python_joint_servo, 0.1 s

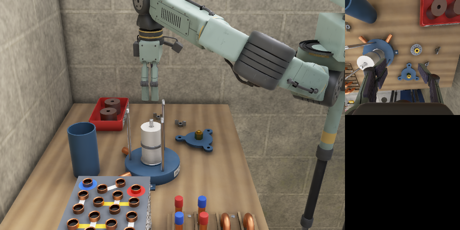R joints -57 112 75 102 -115 -100 -48, 686 13 183, 0 0 -100, -2 -100 0, 76. Torso joints 618. Base. Camera 563 933 568, 6 -89 -45, -100 -7 0
arm.servo_j([-1.002, 1.958, 1.304, 1.774, -2.009, -1.739, -0.845])
arm.gripper.move(0.076)
torso.move(0.618)
base.move(0.000, 0.000, 0.000)

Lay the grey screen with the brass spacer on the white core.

arm.servo_j([-0.928, 1.906, 1.392, 1.842, -1.943, -1.642, -0.941])
